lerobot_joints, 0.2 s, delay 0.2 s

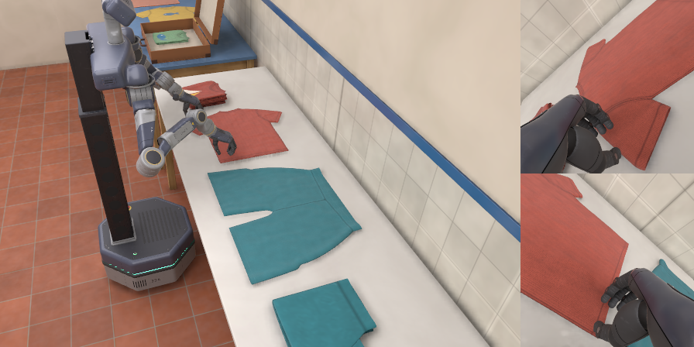R joints 90 59 -107 125 31 -67 42, 400 -259 47, 1 0 -100, 100 0 1, 29, tips 15 25 124, 21 69 125, 4 69 125, -12 70 122, -28 71 109. L joints 45 41 -108 131 3 -103 74, 335 72 50, 1 0 -100, -100 1 -1, 29, tips 15 -25 124, 21 -69 125, 4 -69 125, -12 -70 122, -27 -71 109. Torso joints 542. Base. Camera -13 -1881 1226, 27 74 -62, 94 -33 1
{"right_j1.pos": 90.0, "right_j2.pos": 58.9, "right_j3.pos": -106.5, "right_j4.pos": 125.4, "right_j5.pos": 31.4, "right_j6.pos": -66.8, "right_j7.pos": 42.3, "right_grip.pos": 30, "right_thumb_x.pos": 15.1, "right_thumb_y.pos": 24.8, "right_thumb_z.pos": 124.5, "right_index_x.pos": 21.0, "right_index_y.pos": 68.6, "right_index_z.pos": 125.4, "right_middle_x.pos": 4.1, "right_middle_y.pos": 68.5, "right_middle_z.pos": 125.4, "right_ring_x.pos": -12.4, "right_ring_y.pos": 69.6, "right_ring_z.pos": 121.7, "right_little_x.pos": -27.6, "right_little_y.pos": 71.4, "right_little_z.pos": 109.5, "left_j1.pos": 44.5, "left_j2.pos": 41.0, "left_j3.pos": -107.9, "left_j4.pos": 130.9, "left_j5.pos": 3.3, "left_j6.pos": -102.9, "left_j7.pos": 73.9, "left_grip.pos": 30, "left_thumb_x.pos": 15.2, "left_thumb_y.pos": -24.8, "left_thumb_z.pos": 124.5, "left_index_x.pos": 20.9, "left_index_y.pos": -69.2, "left_index_z.pos": 125.4, "left_middle_x.pos": 4.1, "left_middle_y.pos": -68.9, "left_middle_z.pos": 125.4, "left_ring_x.pos": -12.4, "left_ring_y.pos": -69.8, "left_ring_z.pos": 121.7, "left_little_x.pos": -27.5, "left_little_y.pos": -71.4, "left_little_z.pos": 109.0, "t1.pos": 542.0, "forward.pos": 0.0, "left.pos": 0.0, "turn_left.pos": 0.0}

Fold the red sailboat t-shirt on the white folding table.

{"right_j1.pos": 90.6, "right_j2.pos": 58.0, "right_j3.pos": -108.3, "right_j4.pos": 124.6, "right_j5.pos": 29.7, "right_j6.pos": -65.7, "right_j7.pos": 42.3, "right_grip.pos": 30, "right_thumb_x.pos": 15.1, "right_thumb_y.pos": 24.9, "right_thumb_z.pos": 124.5, "right_index_x.pos": 20.9, "right_index_y.pos": 68.8, "right_index_z.pos": 124.7, "right_middle_x.pos": 4.1, "right_middle_y.pos": 68.4, "right_middle_z.pos": 125.4, "right_ring_x.pos": -12.4, "right_ring_y.pos": 69.5, "right_ring_z.pos": 121.8, "right_little_x.pos": -27.5, "right_little_y.pos": 71.2, "right_little_z.pos": 109.5, "left_j1.pos": 38.6, "left_j2.pos": 37.2, "left_j3.pos": -109.5, "left_j4.pos": 129.0, "left_j5.pos": -1.6, "left_j6.pos": -105.6, "left_j7.pos": 77.3, "left_grip.pos": 30, "left_thumb_x.pos": 15.2, "left_thumb_y.pos": -24.9, "left_thumb_z.pos": 124.5, "left_index_x.pos": 20.9, "left_index_y.pos": -69.1, "left_index_z.pos": 124.7, "left_middle_x.pos": 4.1, "left_middle_y.pos": -68.9, "left_middle_z.pos": 125.4, "left_ring_x.pos": -12.4, "left_ring_y.pos": -69.7, "left_ring_z.pos": 121.7, "left_little_x.pos": -27.4, "left_little_y.pos": -71.2, "left_little_z.pos": 109.0, "t1.pos": 542.0, "forward.pos": 0.0, "left.pos": 0.0, "turn_left.pos": 0.0}
